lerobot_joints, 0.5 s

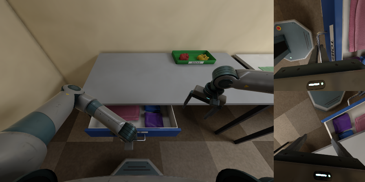R joints 97 68 -107 135 -96 80 -79, 422 -337 911, 0 0 -100, 58 82 0, 110. L joints 65 16 -118 129 43 -85 33, 320 43 693, 12 1 -99, 99 0 12, 12. Torso joints 701. Base. Head 0 49. Camera 131 -2 1424, 66 0 -75, 0 -100 0
{"right_j1.pos": 97.1, "right_j2.pos": 68.4, "right_j3.pos": -107.3, "right_j4.pos": 134.5, "right_j5.pos": -95.7, "right_j6.pos": 80.4, "right_j7.pos": -78.7, "right_grip.pos": 86, "left_j1.pos": 65.0, "left_j2.pos": 16.5, "left_j3.pos": -118.3, "left_j4.pos": 129.2, "left_j5.pos": 43.0, "left_j6.pos": -84.9, "left_j7.pos": 33.4, "left_grip.pos": 9, "t1.pos": 701.0, "forward.pos": 0.0, "left.pos": 0.0, "turn_left.pos": 0.0, "pan.pos": -0.1, "tilt.pos": 48.7}

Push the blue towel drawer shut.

{"right_j1.pos": 97.1, "right_j2.pos": 68.4, "right_j3.pos": -107.3, "right_j4.pos": 134.4, "right_j5.pos": -95.5, "right_j6.pos": 80.4, "right_j7.pos": -78.9, "right_grip.pos": 86, "left_j1.pos": 69.5, "left_j2.pos": 17.6, "left_j3.pos": -118.3, "left_j4.pos": 122.7, "left_j5.pos": 41.8, "left_j6.pos": -80.3, "left_j7.pos": 27.8, "left_grip.pos": 0, "t1.pos": 700.4, "forward.pos": -0.2, "left.pos": 0.0, "turn_left.pos": 0.0, "pan.pos": 0.0, "tilt.pos": 48.7}
